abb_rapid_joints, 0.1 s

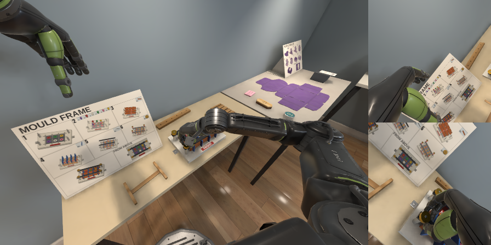R joints 66 54 -71 125 53 -68 41, 442 -145 87, 0 -1 -100, 87 49 0, 14, tips 11 31 123, 24 65 126, 5 54 122, -10 43 56, -22 42 51. L joints 124 37 -77 101 90 -102 64, 443 126 424, 0 0 -100, -100 0 0, 96, tips 15 12 123, 21 -106 124, 4 -106 125, -13 -107 122, -28 -104 102. Torso joints 355. Base. Camera 103 -27 549, 70 -21 -68, -29 -96 0
T_ROB_R: MoveAbsJ [65.5,54.5,-71.4,124.7,53.4,-68.2,41.3], vmax, fine, tool0;
T_ROB_R: g_MoveTo 14.0;
T_ROB_R: Set_thumb [10.7,30.8,123.2];
T_ROB_R: Set_index [23.5,65.3,125.6];
T_ROB_R: Set_middle [5.2,54.2,122.1];
T_ROB_R: Set_ring [-10.2,42.8,56.2];
T_ROB_R: Set_little [-21.7,41.5,51.3];
T_ROB_L: MoveAbsJ [124.3,36.5,-76.9,100.9,90.0,-101.7,64.2], vmax, fine, tool0;
T_ROB_L: g_MoveTo 96.0;
T_ROB_L: Set_thumb [15.1,12.0,123.1];
T_ROB_L: Set_index [21.1,-105.7,124.2];
T_ROB_L: Set_middle [4.0,-106.2,125.3];
T_ROB_L: Set_ring [-12.5,-106.9,121.5];
T_ROB_L: Set_little [-28.1,-104.4,102.2];
Set_torso [354.8];
Set_base [0.0,0.0,0.0];

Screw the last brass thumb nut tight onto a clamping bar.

T_ROB_R: MoveAbsJ [66.1,54.8,-71.4,123.5,58.1,-65.5,34.2], vmax, fine, tool0;
T_ROB_R: g_MoveTo 25.5;
T_ROB_R: Set_thumb [14.0,23.3,123.7];
T_ROB_R: Set_index [23.6,73.4,125.6];
T_ROB_R: Set_middle [5.6,65.3,123.1];
T_ROB_R: Set_ring [-10.3,42.4,57.1];
T_ROB_R: Set_little [-21.3,41.5,51.3];
